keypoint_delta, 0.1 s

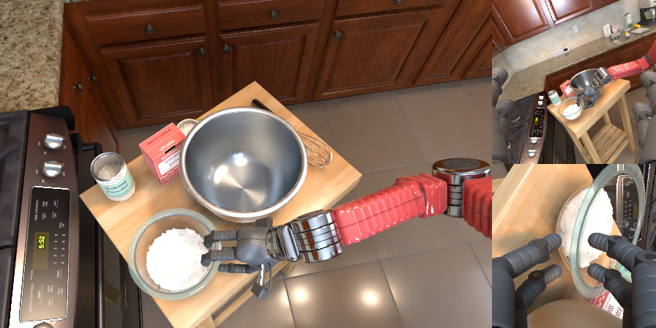R -41 749 221, -71 70 6, -70 -71 6, 26, tips 18 -19 147, 18 22 147, -18 22 147, -18 -22 147. L 89 313 -285, -8 7 99, 93 37 5, 126, tips 18 74 147, 18 -74 147, -18 -74 147, -18 74 147. Camera 1738, 2 87 50, 100 -2 0

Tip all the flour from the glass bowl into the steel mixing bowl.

R492508501493493500506506499t500506500i500495500m500495500r500505500 L500500500501500500501500500
